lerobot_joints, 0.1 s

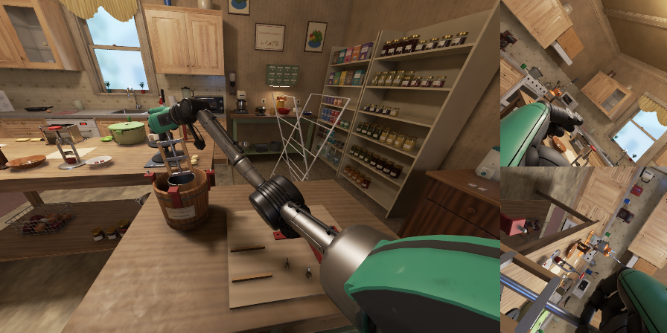R joints 76 15 -26 60 45 -55 -97, 773 -195 1218, 93 -24 -29, 19 97 -18, 0, tips 18 37 106, 19 55 108, 6 45 63, -10 43 56, -22 42 50. L joints 18 -2 16 132 18 -44 67, 531 252 1245, 83 -54 9, -51 -82 -25, 96, tips 15 12 123, 21 -106 124, 4 -106 125, -13 -107 122, -28 -104 102. Torso joints 283. Base. Head -36 23. Camera 98 -83 1372, 72 -54 -45, -59 -81 3
{"right_j1.pos": 76.2, "right_j2.pos": 15.3, "right_j3.pos": -25.8, "right_j4.pos": 60.4, "right_j5.pos": 45.1, "right_j6.pos": -54.9, "right_j7.pos": -97.0, "right_grip.pos": 0, "right_thumb_x.pos": 18.3, "right_thumb_y.pos": 37.2, "right_thumb_z.pos": 105.8, "right_index_x.pos": 18.9, "right_index_y.pos": 55.2, "right_index_z.pos": 107.6, "right_middle_x.pos": 6.2, "right_middle_y.pos": 44.8, "right_middle_z.pos": 62.9, "right_ring_x.pos": -10.0, "right_ring_y.pos": 43.1, "right_ring_z.pos": 55.8, "right_little_x.pos": -21.9, "right_little_y.pos": 41.9, "right_little_z.pos": 50.5, "left_j1.pos": 18.3, "left_j2.pos": -1.7, "left_j3.pos": 15.9, "left_j4.pos": 131.7, "left_j5.pos": 17.7, "left_j6.pos": -44.3, "left_j7.pos": 66.7, "left_grip.pos": 100, "left_thumb_x.pos": 15.1, "left_thumb_y.pos": 12.0, "left_thumb_z.pos": 123.1, "left_index_x.pos": 21.1, "left_index_y.pos": -105.7, "left_index_z.pos": 124.2, "left_middle_x.pos": 4.0, "left_middle_y.pos": -106.2, "left_middle_z.pos": 125.3, "left_ring_x.pos": -12.5, "left_ring_y.pos": -106.8, "left_ring_z.pos": 121.6, "left_little_x.pos": -28.1, "left_little_y.pos": -104.4, "left_little_z.pos": 102.2, "t1.pos": 282.8, "forward.pos": 0.0, "left.pos": 0.0, "turn_left.pos": 0.0, "pan.pos": -36.2, "tilt.pos": 22.5}

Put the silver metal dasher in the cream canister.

{"right_j1.pos": 74.3, "right_j2.pos": 16.0, "right_j3.pos": -25.7, "right_j4.pos": 61.5, "right_j5.pos": 46.3, "right_j6.pos": -53.5, "right_j7.pos": -99.8, "right_grip.pos": 1, "right_thumb_x.pos": 19.5, "right_thumb_y.pos": 53.3, "right_thumb_z.pos": 96.6, "right_index_x.pos": 22.8, "right_index_y.pos": 37.3, "right_index_z.pos": 93.2, "right_middle_x.pos": 6.2, "right_middle_y.pos": 44.4, "right_middle_z.pos": 63.0, "right_ring_x.pos": -10.1, "right_ring_y.pos": 43.3, "right_ring_z.pos": 55.7, "right_little_x.pos": -21.4, "right_little_y.pos": 41.5, "right_little_z.pos": 50.8, "left_j1.pos": 18.3, "left_j2.pos": -1.6, "left_j3.pos": 16.0, "left_j4.pos": 131.8, "left_j5.pos": 17.7, "left_j6.pos": -44.3, "left_j7.pos": 66.7, "left_grip.pos": 100, "left_thumb_x.pos": 15.1, "left_thumb_y.pos": 12.0, "left_thumb_z.pos": 123.1, "left_index_x.pos": 21.1, "left_index_y.pos": -105.7, "left_index_z.pos": 124.2, "left_middle_x.pos": 4.0, "left_middle_y.pos": -106.2, "left_middle_z.pos": 125.3, "left_ring_x.pos": -12.5, "left_ring_y.pos": -106.9, "left_ring_z.pos": 121.6, "left_little_x.pos": -28.1, "left_little_y.pos": -104.4, "left_little_z.pos": 102.2, "t1.pos": 282.9, "forward.pos": -0.1, "left.pos": 0.1, "turn_left.pos": 0.0, "pan.pos": -36.2, "tilt.pos": 22.5}
